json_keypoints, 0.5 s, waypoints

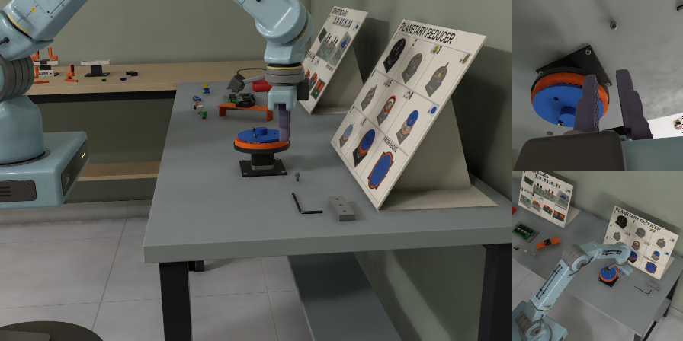R 610 -181 87, 0 0 -100, -23 -97 0, 17. Camera 469 -1267 349, 8 95 -29, 100 -9 -2
{"arm": {"points": [610.1, -181.0, 206.8, 614.8, -162.4, 86.9, 606.1, -198.7, 86.8]}}

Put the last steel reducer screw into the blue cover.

{"arm": {"points": [620.0, -197.3, 174.1, 616.0, -179.4, 54.1, 625.0, -216.2, 54.2]}}
